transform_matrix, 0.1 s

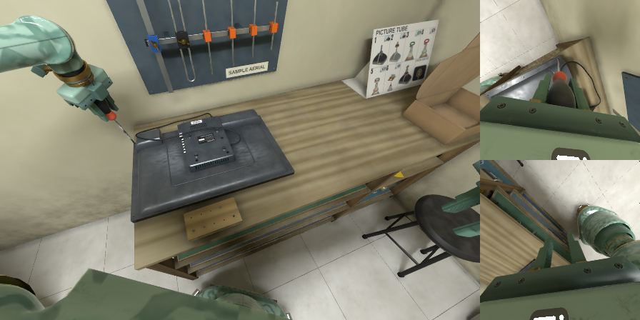R 355 -328 968, -1 1 -100, -100 0 1, 30. L 538 500 921, 17 12 -98, 98 -14 15, 35. Base. Head 11 53. Camera 184 15 1262, 59 12 -80, 20 -98 0
right matrix: 0.002 -1.000 -0.006 0.355 -1.000 -0.002 0.007 -0.328 -0.007 0.006 -1.000 0.968; gripper: 0.030
left matrix: 0.118 0.978 0.171 0.538 0.983 -0.140 0.123 0.500 0.144 0.154 -0.978 0.921; gripper: 0.035
base: 0.000 0.000 0.000
head: 0.200 0.921

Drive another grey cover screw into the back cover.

left matrix: -0.385 0.909 0.158 0.538 0.921 0.366 0.136 0.501 0.066 0.198 -0.978 0.921; gripper: 0.000
